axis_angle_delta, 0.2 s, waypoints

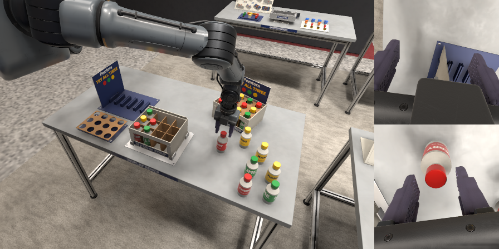R 483 -443 124, 0 0 -100, 26 -97 0, 50. L 576 392 285, 7 0 -100, 32 -95 2, 94. Base. Camera -164 -766 826, 56 46 -68, 64 -77 1

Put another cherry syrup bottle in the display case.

right position: 0.1 0.1 -0.8; rotation: -0.54 0.22 0.81 0.8; gripper: 1.0
left position: -0.1 0.0 0.0
base: 0.0 0.1 0.0
